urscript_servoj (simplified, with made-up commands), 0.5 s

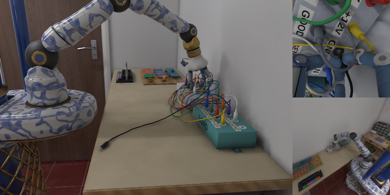R joints -7 49 12 71 -20 43 27, 703 136 935, 34 0 -94, 94 -1 34, 6, tips 0 -8 130, 12 4 134, -12 4 134. Torso joints 539. Base. Camera 361 -862 1215, 8 95 -31, 100 -8 0
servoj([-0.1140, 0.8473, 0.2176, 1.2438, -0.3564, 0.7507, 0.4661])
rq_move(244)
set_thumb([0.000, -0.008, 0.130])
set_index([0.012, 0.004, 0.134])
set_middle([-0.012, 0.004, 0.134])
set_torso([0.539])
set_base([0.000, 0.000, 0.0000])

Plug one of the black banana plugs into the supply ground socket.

servoj([-0.1162, 0.8624, 0.2138, 1.2446, -0.3584, 0.7354, 0.4689])
rq_move(255)
set_thumb([0.000, -0.004, 0.127])
set_index([-0.002, -0.001, 0.123])
set_middle([0.004, -0.003, 0.123])
set_base([0.000, 0.000, 0.0002])
